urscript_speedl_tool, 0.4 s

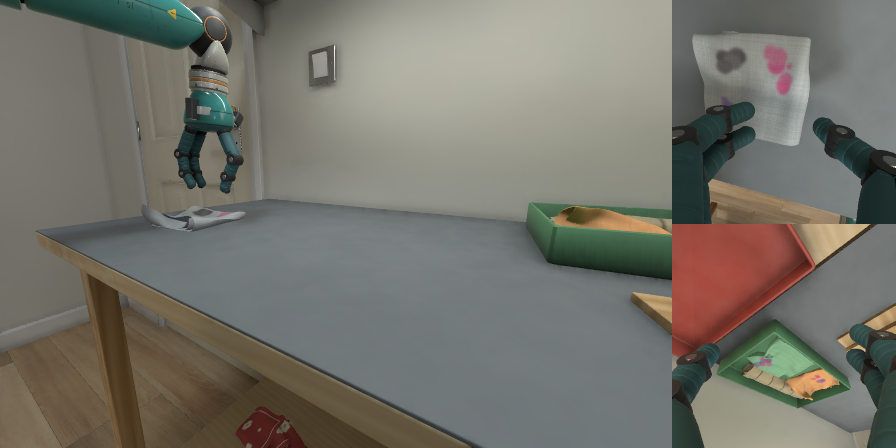R 559 -73 32, -12 94 32, -93 0 -36, 110, tips 0 -64 146, 12 62 147, -12 62 147. L -227 29 503, -10 99 4, 93 10 -36, 49, tips 0 33 146, 12 -32 147, -12 -32 147. Base. Head 34 12. Camera 110, 0 21 98, 100 0 0

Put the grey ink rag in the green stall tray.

speedl(in_tool([0.000, 0.000, 0.000, 0.00, 0.00, 0.00]), a=5) # right
rq_move(33) # right
set_thumb([0.000, 0.000, 0.000]) # right
set_index([0.000, 0.000, 0.000]) # right
set_middle([0.000, 0.000, 0.000]) # right
speedl(in_tool([-0.007, 0.022, 0.081, 0.00, 0.00, 0.02]), a=5) # left
rq_move(159) # left
set_thumb([0.000, 0.000, 0.000]) # left
set_index([0.000, 0.000, 0.000]) # left
set_middle([0.000, 0.000, 0.000]) # left
set_base([0.000, 0.000, 0.000])
set_head([0.00, 0.00])
